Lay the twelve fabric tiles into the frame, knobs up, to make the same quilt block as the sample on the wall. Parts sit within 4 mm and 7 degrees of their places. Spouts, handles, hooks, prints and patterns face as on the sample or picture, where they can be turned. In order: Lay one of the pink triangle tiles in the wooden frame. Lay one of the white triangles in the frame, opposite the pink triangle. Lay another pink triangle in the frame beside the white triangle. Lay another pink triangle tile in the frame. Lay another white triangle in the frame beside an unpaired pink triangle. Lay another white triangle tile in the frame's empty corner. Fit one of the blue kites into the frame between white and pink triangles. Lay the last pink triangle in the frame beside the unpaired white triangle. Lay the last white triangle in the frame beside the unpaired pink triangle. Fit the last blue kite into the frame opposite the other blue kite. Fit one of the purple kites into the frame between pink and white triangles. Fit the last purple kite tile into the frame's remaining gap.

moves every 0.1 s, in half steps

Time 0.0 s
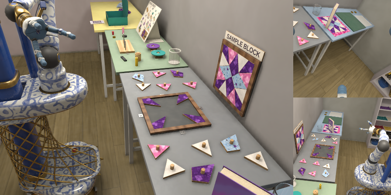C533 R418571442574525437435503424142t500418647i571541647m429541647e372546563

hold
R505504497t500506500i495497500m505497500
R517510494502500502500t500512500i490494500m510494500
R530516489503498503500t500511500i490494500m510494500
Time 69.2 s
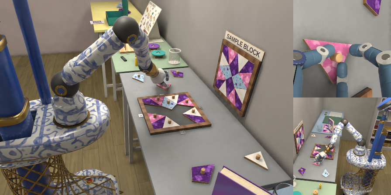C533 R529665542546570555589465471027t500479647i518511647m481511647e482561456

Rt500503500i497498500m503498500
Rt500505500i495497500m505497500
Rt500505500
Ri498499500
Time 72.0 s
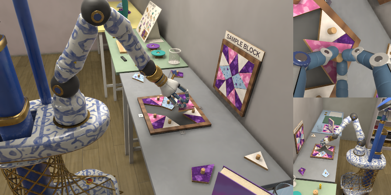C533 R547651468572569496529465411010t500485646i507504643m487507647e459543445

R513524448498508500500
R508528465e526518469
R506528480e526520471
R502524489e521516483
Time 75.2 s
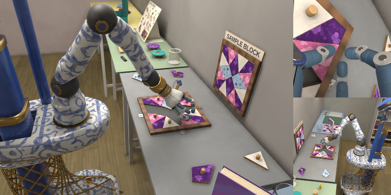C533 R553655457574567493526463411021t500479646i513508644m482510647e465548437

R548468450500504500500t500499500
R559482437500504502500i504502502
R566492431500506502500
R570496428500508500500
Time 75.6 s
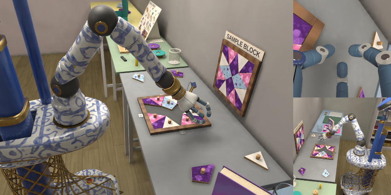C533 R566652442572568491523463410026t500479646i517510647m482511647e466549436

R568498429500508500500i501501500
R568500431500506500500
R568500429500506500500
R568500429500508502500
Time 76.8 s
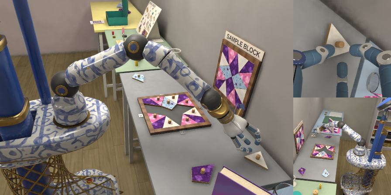C533 R603656407569570483514464408027t500479646i518511646m482511647e492575449

R513516495
R506508499
hold
hold
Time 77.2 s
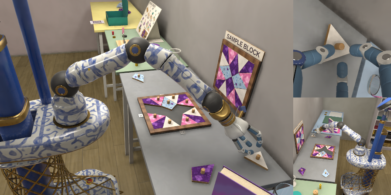C533 R604658406570570483513464408027t500479646i518511646m482511647e494578448

R507508494
R516516490
R522520489
R522520489
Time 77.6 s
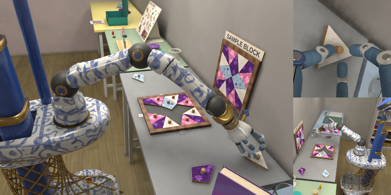C533 R607662404569570483514464408027t500479646i518511646m482511647e496583447

R521518493
R518516496
R514512497
R510510498
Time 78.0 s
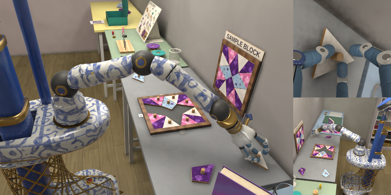C533 R611665403569570483513464408027t500479646i518511646m482511647e499590446

hold
hold
hold
Rt500502500i498499500m503498500
Rt500504500i496497500m505497500
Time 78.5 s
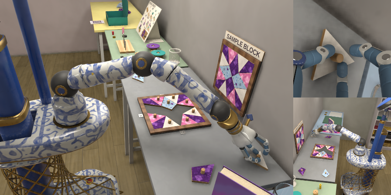C533 R611665403570570483513464408024t500480646i517510647m483510647e499591446

Rt500504500
Rt500504500i496497500m504497500
Rt500501500i499499499m502499499
Rt500504499i495497498m506496497
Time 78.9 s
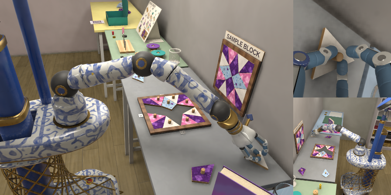C533 R611665403570570483513464408016t500483646i514507646m487508647e499591446

R500498500t500505498i494497497m507495496
R500488500
R498474500t500505498i496498498
R493460504
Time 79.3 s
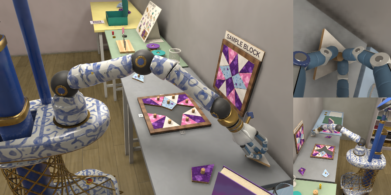C533 R611662403570570483513464408009t500485646i508504643m489508646e498589446

R486450509500498500500e485460516
R467448524502494500500m504494498e473436516
R447456539500488500500
R433472548500482500500
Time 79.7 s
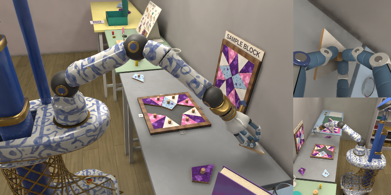C533 R602652410571569488519464409009t500485646i507504643m489508646e492575449

R424488554500474502500
R423496557500468502500
R423500557500464502500
R425500556500462502500
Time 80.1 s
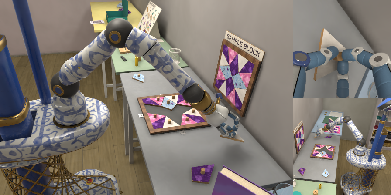C533 R586650423572569505540464416009t500485646i507504643m489508646e479559437

R427502556500462502500
R427502556500462502500
R427502556500464502500m503493497
R427504556502464501500
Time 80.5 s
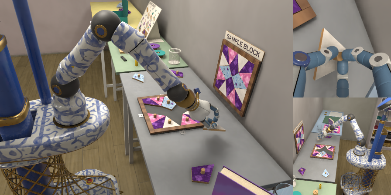C533 R570650436568570524561464430009t500485646i507504643m489507646e469552432

R427504556502462501500
R428502554500462502500
R429502555500462502500
R429502555500464502500
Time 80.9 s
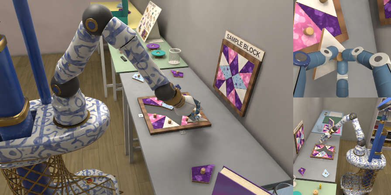C533 R554650449559570541578464449009t500484646i507504643m489507646e462547432

R429502555500464500500
R429502555500462500500
R429502555500462502500
R429502555502462501500
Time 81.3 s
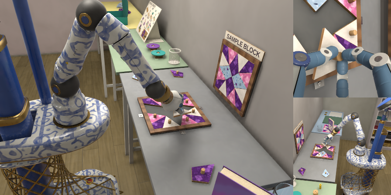C533 R538650461546569555589463472009t500485646i507504643m489507646e458544434

R429502557502462501500
R427500558500464502500
R425502558500468502500
R429504557500476502500
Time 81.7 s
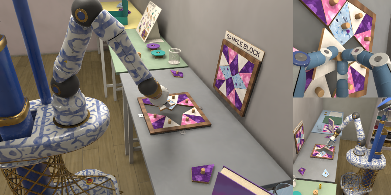C533 R521651474531569565593464494009t500485646i507504643m489507646e454542437

R436508552500482502500
R444514544500488500500t500506497m503493497
R455520535
R469526524500498502500
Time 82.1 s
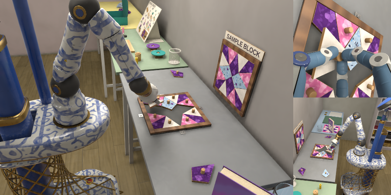C533 R510654483527569567593464500009t500485646i507504643m488507647e451540439

R479530515
R489526507
R497518503
hold
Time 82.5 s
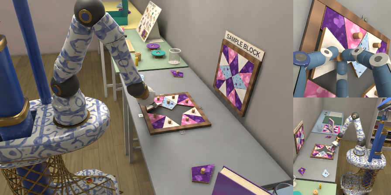C533 R508659485526569567593464501009t500485646i507504643m487507647e455542438

hold
hold
hold
R501504498497500495500
R503508497493500489500
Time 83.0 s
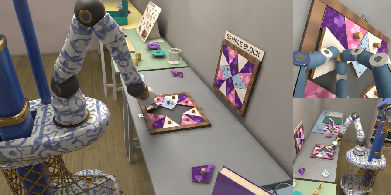C533 R508659485527570567593463501009t500485646i507504643m487507647e456542438

R501512498
R500514500
R498512500
R498508500
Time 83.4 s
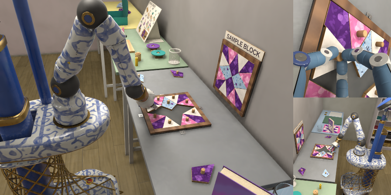C533 R508662485529570565592460502009t500485646i507504643m487507647e458544437

R497504503
R495504505
R497502503
hold
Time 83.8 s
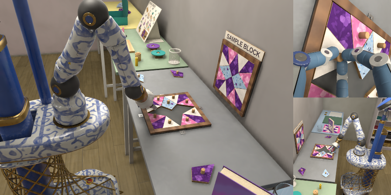C533 R507663485529570565592460502009t500485646i507504643m487507646e458544437

Rt500504498m505494496
hold
Rt500503499m504495498
R500500502t500501500m501498500
R500502502t500499500i501500500m499500500
Rt500499500i501501500m499500500
R500498502t500498500i502501500m498501500
R500486502t500497500i503502500m498501500
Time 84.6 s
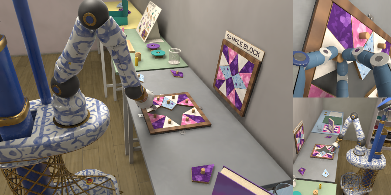C533 R507663485529570565592460502012t500484646i508505643m485509647e458544437

R502474501t500496500i504502501m497502500
R513460511i505503501m496502500
R523452528500502500500i506503502m497501500
R511460555500506500500i506503503
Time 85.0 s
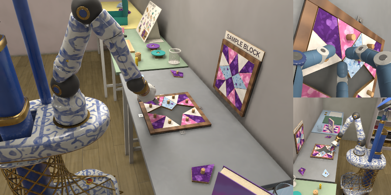C533 R510655488530570565592460501022t500480646i513508644m482511647e452540441

R490472580500510500500t500499501i505503503
R481484578502512500500
R482494564502512501500i502501500
R482498555502512501500
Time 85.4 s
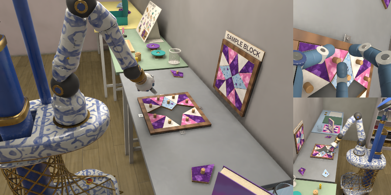C533 R508651504534570562592461493026t500479647i518510647m481511647e447538449

R481500558502512500500
R481500558502512500500
R479500558502512501500
R478498556500512502500
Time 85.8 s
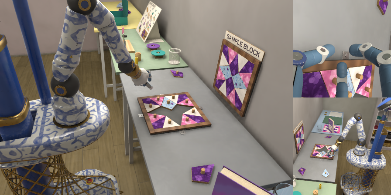C533 R503652517540570560591461485027t500479647i518510646m481511647e446537455

R480498556500512502500
R482500547502510500500
R486500536502508500500
R487500532502506501500e480500537
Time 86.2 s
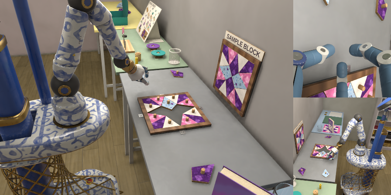C533 R500652527544570557590462478027t500479647i518510646m481511647e444537462

R487500532502506501500e467500551
R485498532500508500500e461500554
R486498530500508500500e457502553
R486500530500506500500e454506552
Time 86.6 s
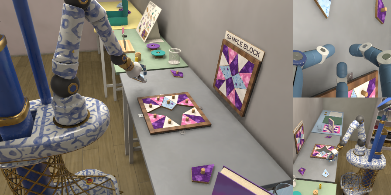C533 R497652534546570555589463473027t500479647i518510646m481511647e436537473

R483500535500508500500e446510558
R480500539500510500500e435514564
R479498542502510500500e432518561
R477498542502510500500e432520553
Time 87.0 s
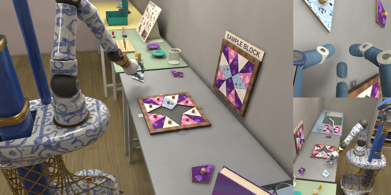C533 R493652542549570552587463467027t500479647i518510646m481511647e423540486

R475500545500510500500e429526549
R468502559500514500500e414536555
R460500569502516500500e406544555
R461504562502514500500e422542543
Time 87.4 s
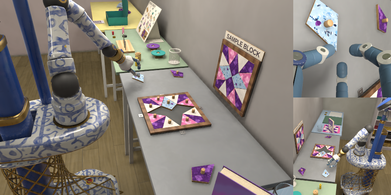C533 R487652554554570547583464458027t500479647i518510646m481511647e406547497

R470510550502510500500e446536533
R488518538502506500500e473534533
R499524529e488532536
R506524519e497526530
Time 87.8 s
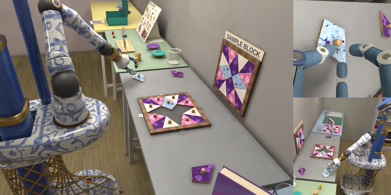C533 R483655563557569545581464453027t500479647i519510646m481511647e398555504

R508518508e501520522
R505510503
hold
hold
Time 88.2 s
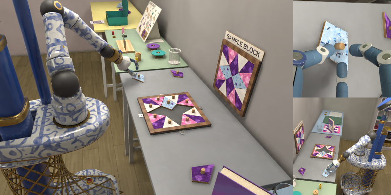C533 R484658565557569545581464453027t500479647i518510646m481511647e398558508

hold
hold
R509504504
R518512508
R521516512e509520522
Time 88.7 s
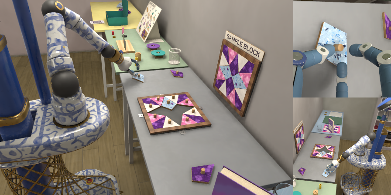C533 R486659565557569545581464453027t500479647i518510646m481511647e399559509

R519518512e504526526
R517516510e505522521
R512514509e504518518
R510512508e501516514
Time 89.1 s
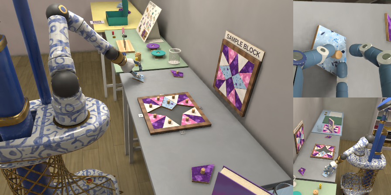C533 R490663568556569545581464453027t500479647i518510646m481511647e401564514

R508508506e501514512
R505504503e499508506
R502500500e499502502
hold
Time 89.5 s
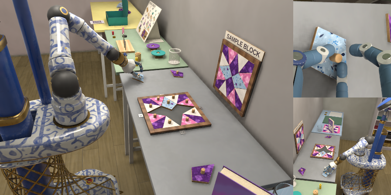C533 R491664569557569545581464453027t500479647i518510646m481511647e401566516

Rt500503500i498499501m503498500
Rt500506500i496498501m505497500
Ri496498500m505497500
Rm503499499
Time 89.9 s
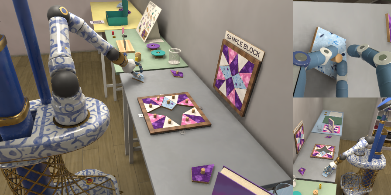C533 R491664569557569545581464453018t500484647i515509647m485508647e401566516

Rt500504498i494497497m506497497
Rt500506497i492496496m508495496
R500498500
R500486500m505495497
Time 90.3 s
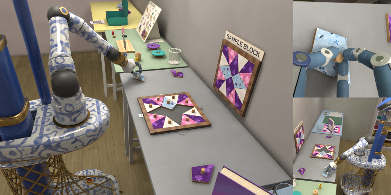C533 R491664569556569545581464453010t500485646i508505643m488509646e401566516

R501472498i499499500m504494497e498482484
R504458491
R510450479
R521450456500502500500
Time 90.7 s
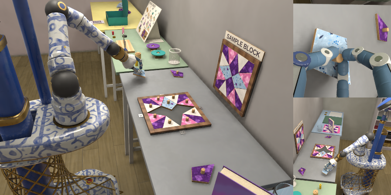C533 R493654565556569545581464453010t500485646i508504644m488509646e402559510

R530456434500504500500
R538472417500506500500
R542488408500506500500
R544498406498508500500e522486489
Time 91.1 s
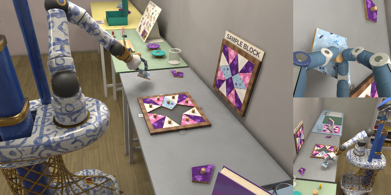C533 R501649547558569543579465450010t500485646i508504644m488509646e406552503

R545500403498508500500e527488492
R545500403500508500500t500505498m503493497e530492495
R543500404500508498500e534492496
R543500404500510498500
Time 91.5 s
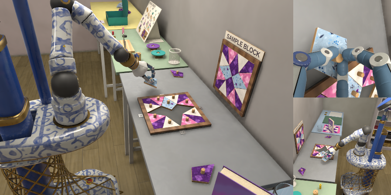C533 R511649525561569539576464446010t500485646i508504644m487508646e413549501

R544500406500510500500
R544500406498508500500
R545500403498508500500
R545498403500508500500
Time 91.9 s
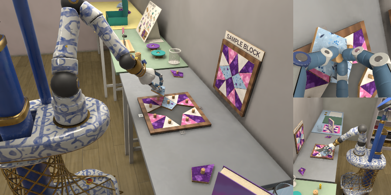C533 R520649504563569535572464441010t500485646i508504644m487508646e424549501

R543500404500508500500e566494476
R543500404498508500500e569494472
R543500404498508500500e567502478
R541502412500508500500
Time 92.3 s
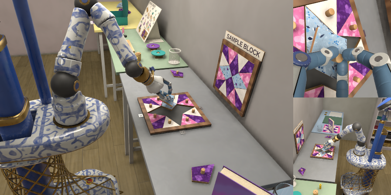C533 R530650483565570532569464437010t500485646i508504644m487508646e439548496

R537508420
R531516431
R524522445500502498500
R516530463
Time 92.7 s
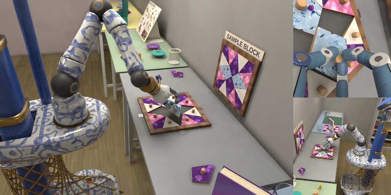C533 R536654469566569530568464436010t500485646i508504644m487508646e454553494

R510532479
R504526491
R501518496
R500510498
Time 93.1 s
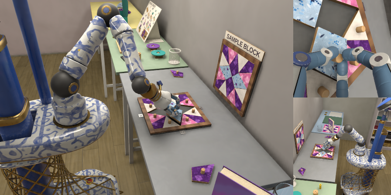C533 R537659467566569530568464436010t500485646i508504644m487508646e461558495

hold
hold
R500502500501500504500
R502506500501498506500
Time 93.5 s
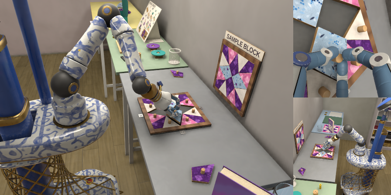C533 R537660467564570531568465436010t500485646i508504644m487508646e462559495

R502510500
R500512500
R500510500
R500508498
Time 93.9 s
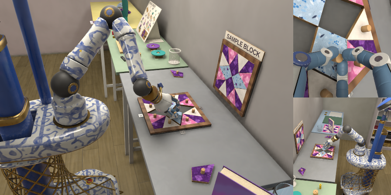C533 R537662467564571531569466436010t500485646i508504644m487508646e464560495

R501506498
R502504500
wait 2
R500500500t500504498m503495498
Rt500501499m501498499
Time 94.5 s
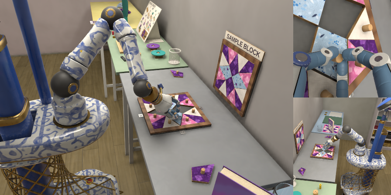C533 R537663467564570531569466436010t500485646i508504644m487508646e465561495

Rt500499500m499500500
Rt500499500i501501500m499501500
R500488500t500498500i502501500m498501500
R501474498t500498500i503502500m498501500
